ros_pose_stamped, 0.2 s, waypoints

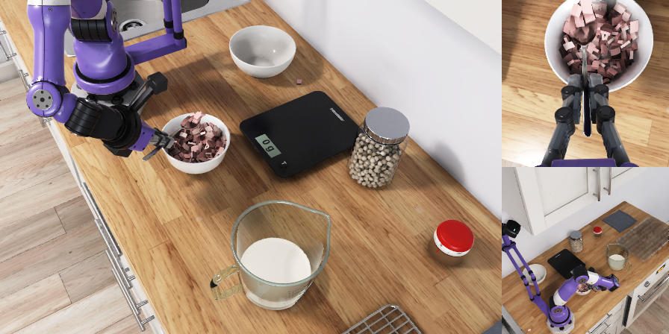R 234 18 96, -21 62 -76, 96 26 -5, 6. Camera 813 -199 770, -51 37 -78, 53 85 5
pose: {position: {x: 0.2336, y: 0.0180, z: 0.0960}, orientation: {x: -0.576, y: -0.739, z: -0.192, w: 0.292}}
gripper: {position: 0.0062}

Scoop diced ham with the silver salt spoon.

pose: {position: {x: 0.2336, y: 0.0183, z: 0.0959}, orientation: {x: -0.576, y: -0.739, z: -0.192, w: 0.292}}
gripper: {position: 0.0000}
